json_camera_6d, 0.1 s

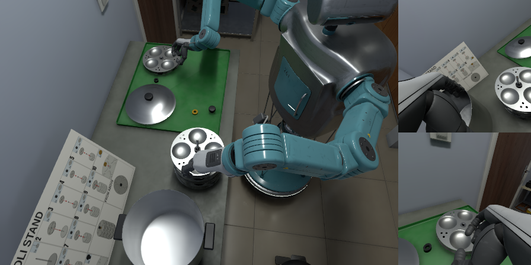R -109 -328 1220, -47 63 61, -42 -77 48, 16, tips 17 25 107, 17 69 107, 6 43 74. L 35 97 665, 14 44 89, 99 2 -17, 96, tips 15 12 123, 21 -106 124, 4 -106 125. Base. Camera 989, -2 -52 -86
{"right": {"position": [-0.109, -0.328, 1.220], "rotation": [-0.776, 0.026, -0.630, -0.415, -0.772, 0.480], "gripper": 0.016, "thumb": [0.017, 0.025, 0.107], "index": [0.017, 0.069, 0.107], "middle": [0.006, 0.043, 0.074]}, "left": {"position": [0.035, 0.097, 0.665], "rotation": [0.094, -0.897, 0.432, 0.986, 0.024, -0.166], "gripper": 0.096, "thumb": [0.015, 0.012, 0.123], "index": [0.021, -0.106, 0.124], "middle": [0.004, -0.106, 0.125]}, "base": [0.000, 0.000, 0.000]}

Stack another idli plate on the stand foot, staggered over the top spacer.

{"right": {"position": [-0.126, -0.367, 1.257], "rotation": [-0.803, -0.032, -0.595, -0.335, -0.801, 0.496], "gripper": 0.016, "thumb": [0.017, 0.025, 0.107], "index": [0.017, 0.069, 0.107], "middle": [0.006, 0.043, 0.073]}, "left": {"position": [0.035, 0.097, 0.665], "rotation": [0.094, -0.897, 0.432, 0.986, 0.023, -0.167], "gripper": 0.096, "thumb": [0.015, 0.012, 0.123], "index": [0.021, -0.106, 0.124], "middle": [0.004, -0.106, 0.125]}, "base": [0.000, 0.000, 0.000]}
